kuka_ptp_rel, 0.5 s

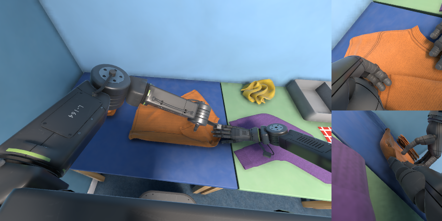R joints 42 65 -81 83 150 -45 -119, 422 -271 747, 14 32 -94, 11 94 33, 25, tips 46 87 63, 22 120 81, 4 129 86, -15 122 81, -34 103 72. L joints 81 -1 -115 86 50 -64 94, 461 -114 805, -15 3 -99, -97 20 15, 40, tips 12 -13 104, 18 -66 105, 4 -66 105, -11 -66 102, -23 -68 92. Torso joints 721. Base. Head 5 54. Camera 126 3 1381, 58 5 -81, 8 -100 0

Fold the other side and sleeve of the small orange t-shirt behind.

R: PTP_REL {A1 -2.51, A2 -0.79, A3 3.37, A4 -0.93, A5 -1.97, A6 -0.79, A7 0.88}
R: GRIP(24.9)
L: PTP_REL {A1 -1.64, A2 0.17, A3 0.67, A4 -0.79, A5 -1.30, A6 -0.29, A7 -0.66}
L: GRIP(40.5)
